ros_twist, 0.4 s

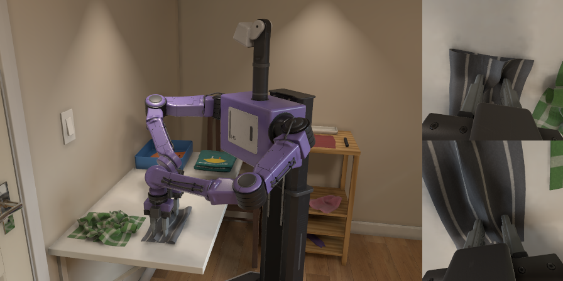R 409 -72 796, 0 0 -100, 75 -66 0, 31. L 505 44 796, 0 0 -100, 75 -66 0, 30. Base. Camera 953 1180 1526, -48 -82 -31, -86 50 0

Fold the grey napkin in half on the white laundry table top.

right_twist: {linear: {x: 0.000, y: 0.000, z: 0.001}, angular: {x: 0.00, y: 0.00, z: 0.00}}
right_gripper: {position: 0.024}
left_twist: {linear: {x: -0.001, y: 0.002, z: 0.000}, angular: {x: 0.00, y: 0.00, z: 0.00}}
left_gripper: {position: 0.024}
cmd_vel: {linear: {x: 0.000, y: 0.000}, angular: {z: 0.000}}
